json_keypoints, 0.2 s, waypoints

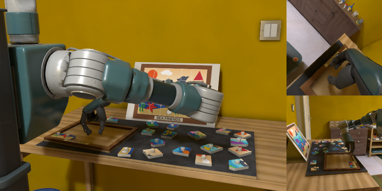R 349 -17 71, 0 0 -100, -22 98 0, 25, tips 15 26 124, 24 67 125, 6 67 125, -10 40 66, -21 39 59. Base. Camera -539 -505 432, 92 31 -23, 31 -95 -2
{"arm": {"points": [348.8, -18.0, 190.9, 354.2, -39.6, 70.8, 344.3, 4.7, 71.0], "thumb": [15.1, 26.5, 124.5], "index": [23.9, 66.8, 125.5], "middle": [5.9, 66.9, 125.5], "ring": [-10.0, 40.0, 66.1], "little": [-21.1, 39.2, 59.5]}, "base": [0.0, 0.0, 0.000]}

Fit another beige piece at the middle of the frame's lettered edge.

{"arm": {"points": [326.0, -145.0, 179.4, 328.7, -167.5, 59.4, 322.2, -122.4, 59.5], "thumb": [14.8, 26.4, 124.4], "middle": [5.8, 67.0, 125.5], "ring": [-10.1, 40.1, 65.4], "little": [-21.1, 39.2, 58.5]}, "base": [0.1, 0.5, 0.000]}
